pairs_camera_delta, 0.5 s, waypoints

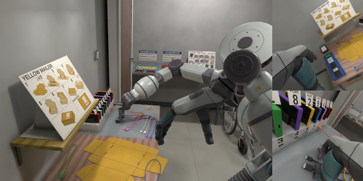R -123 243 1707, -11 96 27, -17 -29 94, 6, tips 24 39 133, 26 77 135, 9 54 93. L 145 140 626, -2 94 35, 100 4 -6, 119, tips 21 14 152, 30 -130 154, 6 -130 154. Base. Camera 825, 2 -94 -35

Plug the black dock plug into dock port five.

R: position x=-1 y=+8 z=+2 rotation rx=+0.1 ry=+0.0 rz=+0.1 grip=-6 thumb thumb_x=+0 thumb_y=+6 thumb_z=+0 index index_x=+1 index_y=-6 index_z=+1 middle middle_x=+0 middle_y=+0 middle_z=+0 | L: position x=+0 y=+0 z=+0 rotation rx=+0.1 ry=+0.2 rz=+0.1 | base forward=+0 left=+0 turn_left=+0.1
